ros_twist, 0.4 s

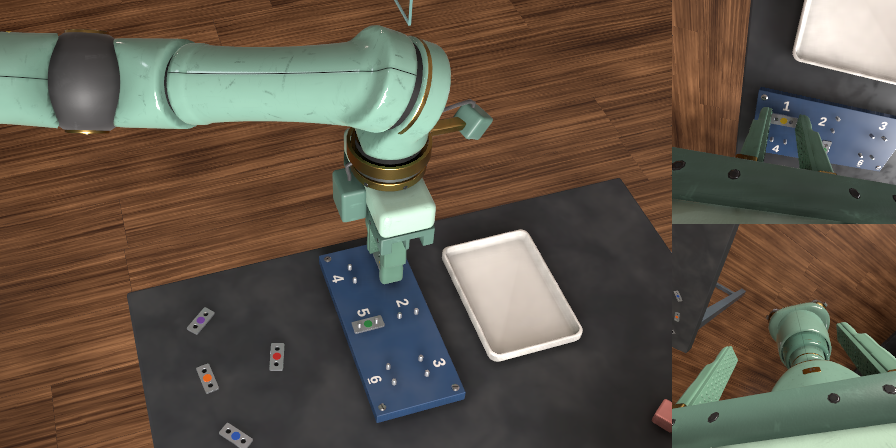R 410 35 276, 0 0 -100, 0 -100 0, 110. L 507 526 30, 1 0 -100, 70 -71 1, 28. Camera 725 44 695, -32 57 -76, 88 48 -1

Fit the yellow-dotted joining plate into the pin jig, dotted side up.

right_twist: {linear: {x: 0.000, y: 0.000, z: 0.000}, angular: {x: 0.00, y: 0.00, z: 0.00}}
right_gripper: {position: 0.110}
left_twist: {linear: {x: -0.001, y: 0.000, z: -0.013}, angular: {x: 0.00, y: 0.00, z: 0.00}}
left_gripper: {position: 0.023}
